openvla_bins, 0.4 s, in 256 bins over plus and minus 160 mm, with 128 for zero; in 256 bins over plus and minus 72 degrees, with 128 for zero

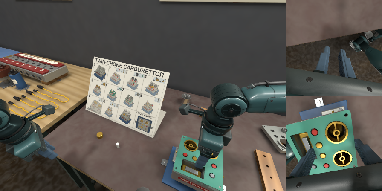R 185 177 415, -1 80 60, 42 -54 72, 86. L -304 187 428, 16 70 69, 66 45 -60, 20. Base. Head 0 37. Camera 516, 0 -80 -60

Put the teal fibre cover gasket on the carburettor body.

129 133 132 128 128 128 193 128 128 128 128 128 128 47 128 128 128 128 128
